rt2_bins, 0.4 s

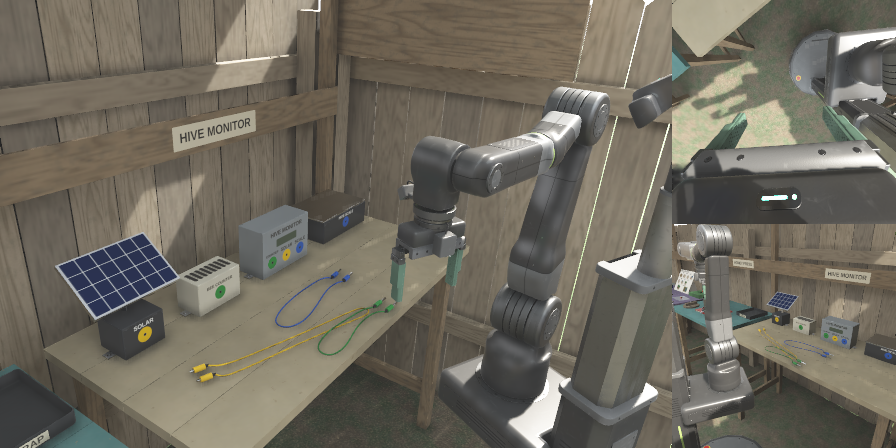R 33 329 371, 0 0 -100, 0 -100 0, 110. Base. Camera -588 891 841, 78 -47 -40, -50 -86 4

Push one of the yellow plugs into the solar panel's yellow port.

0 129 128 128 128 128 128 0 182 134 129
